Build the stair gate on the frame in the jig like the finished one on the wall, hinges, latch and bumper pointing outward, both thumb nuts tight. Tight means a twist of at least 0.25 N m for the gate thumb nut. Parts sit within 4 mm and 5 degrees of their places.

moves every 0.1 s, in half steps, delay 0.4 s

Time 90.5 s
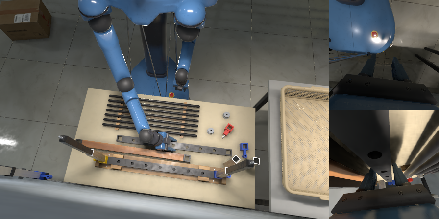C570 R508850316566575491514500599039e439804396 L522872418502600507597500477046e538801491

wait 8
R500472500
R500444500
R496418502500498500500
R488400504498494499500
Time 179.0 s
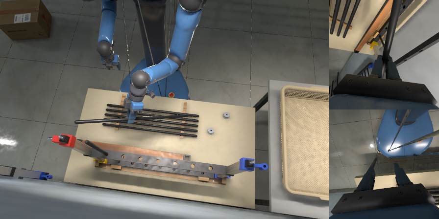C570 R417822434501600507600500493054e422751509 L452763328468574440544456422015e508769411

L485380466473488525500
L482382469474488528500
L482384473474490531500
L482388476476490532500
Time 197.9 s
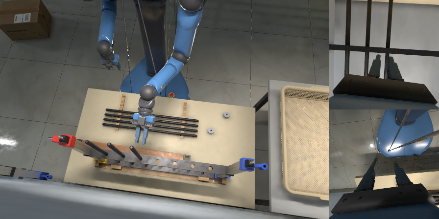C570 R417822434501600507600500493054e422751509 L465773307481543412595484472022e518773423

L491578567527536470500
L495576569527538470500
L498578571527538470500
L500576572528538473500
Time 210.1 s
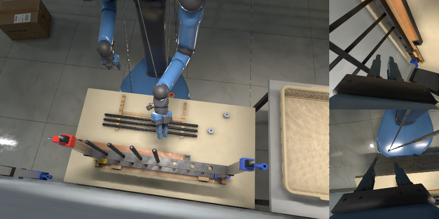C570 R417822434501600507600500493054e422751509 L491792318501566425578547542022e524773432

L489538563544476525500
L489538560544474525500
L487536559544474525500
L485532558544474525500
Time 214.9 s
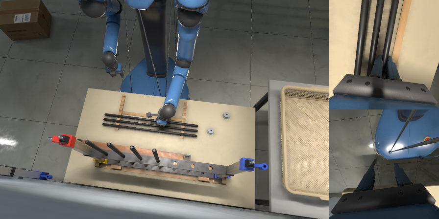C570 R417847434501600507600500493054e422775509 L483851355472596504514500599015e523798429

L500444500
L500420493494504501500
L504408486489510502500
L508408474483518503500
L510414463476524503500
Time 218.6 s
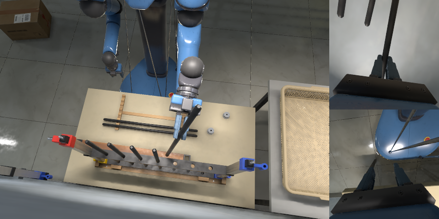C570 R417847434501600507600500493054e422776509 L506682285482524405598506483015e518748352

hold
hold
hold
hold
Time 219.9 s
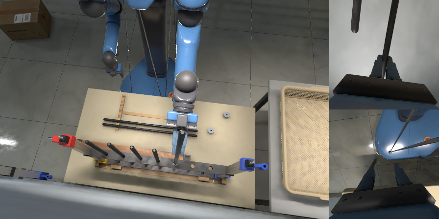C570 R417847434501600507600500493054e422775509 L506690278486529405599500486015e516751354

L502584501
L502598501
L500602500
L499602502
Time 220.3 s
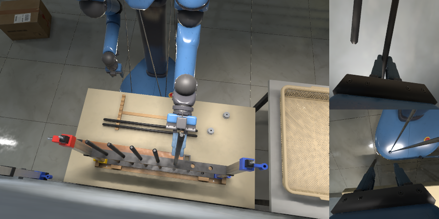C570 R417847434501600507600500493054e422775509 L506698278486528405599500486015e517760359

L499602502
L499604502
L501604503
L501598503
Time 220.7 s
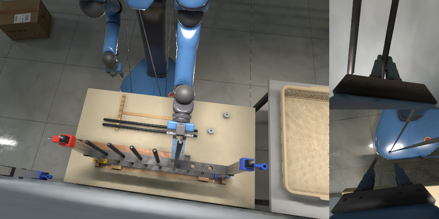C570 R417847434501600507600500493054e422775509 L506721278486528405599500486015e518776374

L502586501
L500566500
L499542502
L499528502
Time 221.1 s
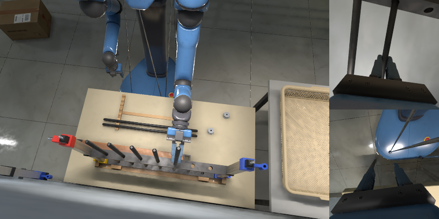C570 R417847434501600507600500493054e422776509 L506744279486528405599500486015e520787390

L500524500
L500522500
L502520501
L501520503
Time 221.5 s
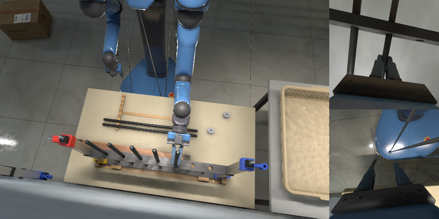C570 R417847434501600507600500493054e422775509 L506758279486528405599500486015e521791397

L499520502
L500512500
L500502500
hold
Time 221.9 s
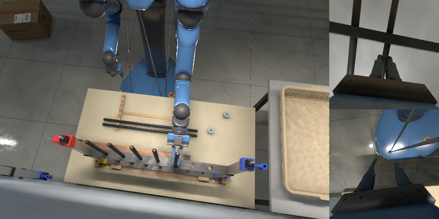C570 R417847434501600507600500493054e422775509 L506763278486529405599500486015e521792400

hold
L500502500500500500515
hold
hold
hold
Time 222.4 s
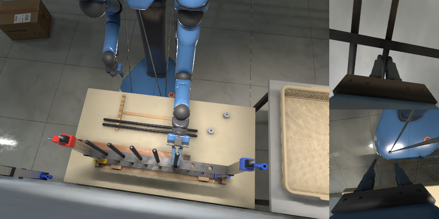C570 R417847434501600507600500493054e422775509 L506765279486528405599500486015e521792401

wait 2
L502494516
L507486541
L507486558502500501492
L508492560505498503500
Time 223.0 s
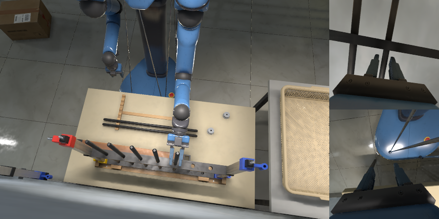C570 R417847434501600507600500493054e422776509 L506765278486529405599500486030e521792401

L502514554512494511500
L493546543525488520500
L487570537535482526500
L484582538539478528500
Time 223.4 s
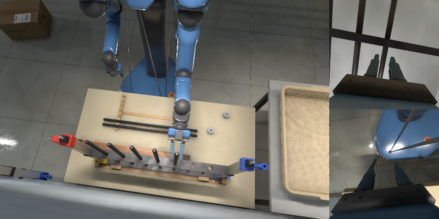C570 R417847434501600507600500493054e422776509 L507763288486529405599501486030e522795408

L484586542540474530500
L483584544542472531500
L480582547540470530500
L480580552540468530500
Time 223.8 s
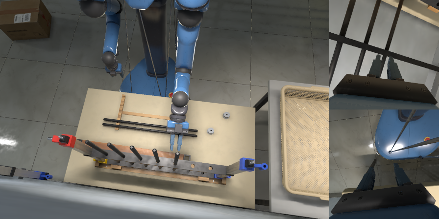C570 R417847434501600507600500493054e422776509 L505774298490547412598519499022e521796413

L479576553539468528500
L476576556540468527500
L475574558540466527500
L473572559541466525500
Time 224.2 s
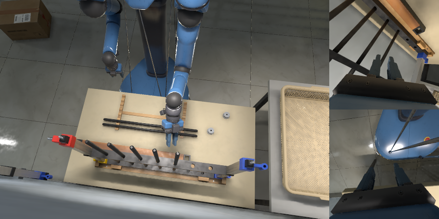C570 R417847434501600507600500493054e422776509 L501793308494570429589536529022e520796415

L470572559541466525500
L470570559541466525500
L471568560542466523500
L471568558542466523500
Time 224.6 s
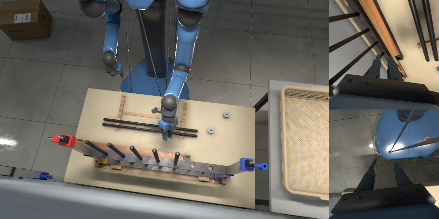C570 R417847434501600507600500493054e422775509 L496810321494587451568539561022e520797417

L471564558540466522500
L472558553540468520500
L474546545533472515500
L480530533524480511500
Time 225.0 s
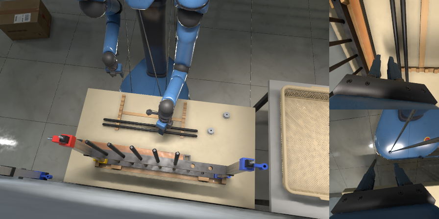C570 R417847434501600507600500493054e422775509 L489826334486597478542526587022e520797419

L489518519514488507500
L497506508
hold
hold
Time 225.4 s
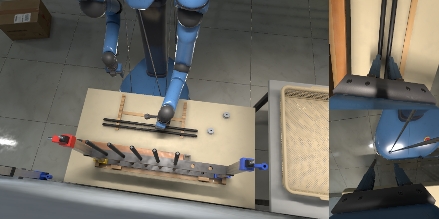C570 R417847434501600507600500493054e422775509 L483838345475597500518504598022e521797420

hold
L500518500502500501500
L500536500
L500538500
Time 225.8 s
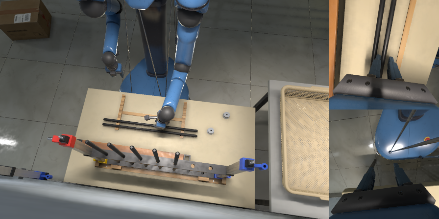C570 R417847434501600507600500493054e422775509 L482840347473596504514500599022e521797420

L500532500
L500528500
L500524500
L502516501
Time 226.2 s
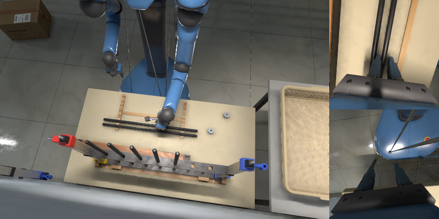C570 R417847434501600507600500493054e422776509 L482846347472596504514500599022e521797421

hold
hold
L500498500500500500478
hold
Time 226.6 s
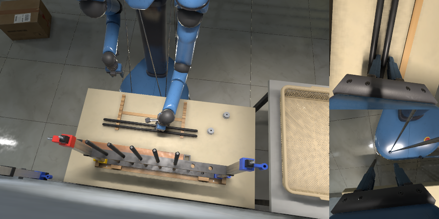C570 R417847434501600507600500493054e422775509 L482851347472596504515500599022e521797421

hold
hold
hold
hold
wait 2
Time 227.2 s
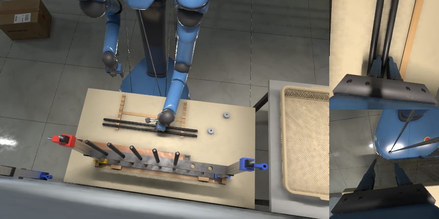C570 R417847434501600507600500493054e422775509 L482851347472596504515500599015e521797421

L500472500
L500440500499500502500
L503414495493506503500
L512402489488512504500
L523402480481518504500
L531410472473524504500
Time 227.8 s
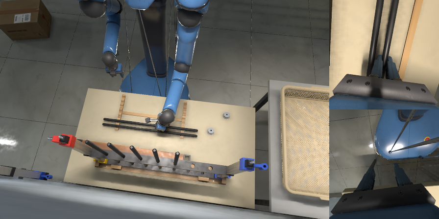C570 R417847434501600507600500493054e422776509 L482847347473596504514500599015e521797421

L537414467469524503500
L540416462467522502500
L542416459465520498500
L545416458465516495500
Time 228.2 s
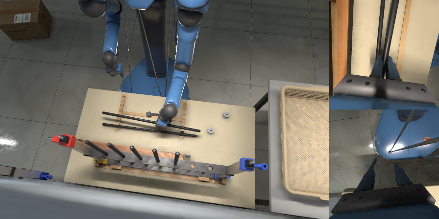C570 R417847434501600507600500493054e422776509 L486826344470595496526512596015e522797419

L548412457464514493500
L551410457464514493500
L551408457463512490500
L552404458463510487500
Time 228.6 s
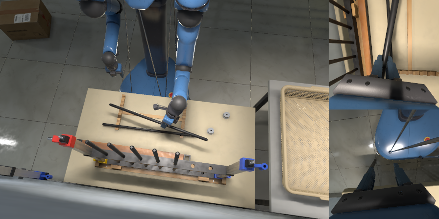C570 R417847434501600507600500493054e422776509 L495807335468592476542536583015e523796415

L552402458464508485500
L553400461464506485500
L552396462465506484500
L549392463465506481500
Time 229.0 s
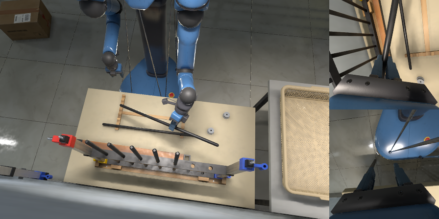C570 R417847434501600507600500493054e422775509 L507787326471584454554554565015e525794407

L546390464465504481500
L544388467466504479500
L540384469466504479500
L536382471467504478500
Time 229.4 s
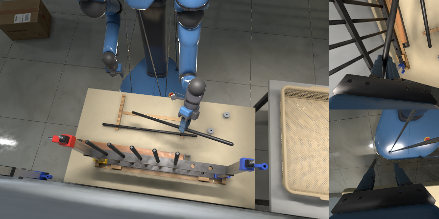C570 R417847434501600507600500493054e422775509 L519764317478572434565561546015e528790394

L528382473470506477500
L521380473470506477500
L515378471469508474500
L507380471470510473500
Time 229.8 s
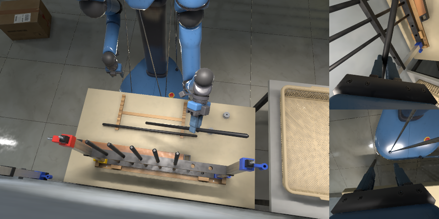C570 R417847434501600507600500493054e422775509 L528739309487555418576559527015e533781380

L500382468473510472500
L491388463476510472500
L481398453480512469500
L476414443486514467500
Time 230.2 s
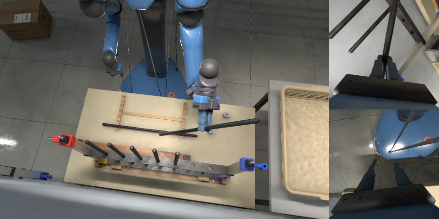C570 R417847434501600507600500493054e422775509 L533712303491537408588546509015e537767366

L475444430493514467500
L476472424498514470500
L484498434502510475500
L490512450504506483500
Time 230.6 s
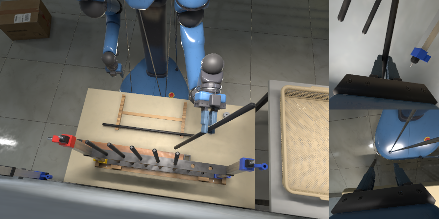C570 R417847434501600507600500493054e422775509 L530688293489524404597523495015e535752354

L495512475
L499506494501500498500
hold
hold
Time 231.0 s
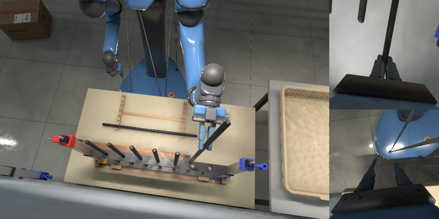C570 R417847434501600507600500493054e422775509 L526683278486527405599501486015e532746351

hold
hold
L500508500
L500518500
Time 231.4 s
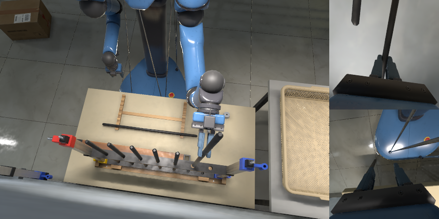C570 R417847434501600507600500493054e422775509 L526685276486528405599500486015e532746351

L499522502
L499522502502500501500
L500522500
L502524501
L501530503
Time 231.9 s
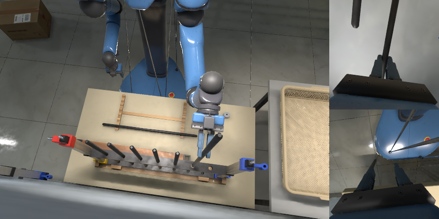C570 R417847434501600507600500493054e422776509 L526687276486528405599500486015e532749352

L499538502
L500562500
L500584500
L500596500
